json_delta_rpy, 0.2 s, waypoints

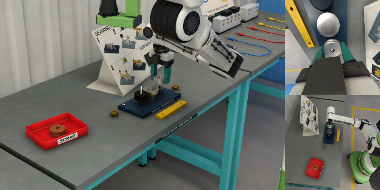R 512 -467 89, 0 0 -100, 95 -32 0, 55. Base. Camera 28 1107 797, 30 -85 -43, -94 -34 1

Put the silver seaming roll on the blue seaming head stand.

{"arm": {"position": {"x": 0.1, "y": -0.1, "z": -4.3}, "grip": 0.47}}
